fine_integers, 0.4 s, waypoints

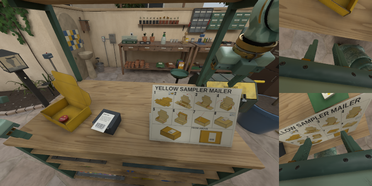R 473 -289 339, 31 -7 -95, -23 -97 0, 76. L 370 475 150, 24 -2 -97, -14 -99 -1, 39. Base. Head 0 37. Camera 174 1 514, 80 0 -60, 0 -100 0
47308,-28946,33937,30426,-3589,4963,7643,36995,47540,15021,31037,-2166,3736,3874,0,0,0,8,6483

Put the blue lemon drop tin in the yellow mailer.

47332,-28937,33922,30444,-3621,4893,7643,37020,47458,14979,31026,-2170,3774,3874,-1160,-9802,1794,16,6482
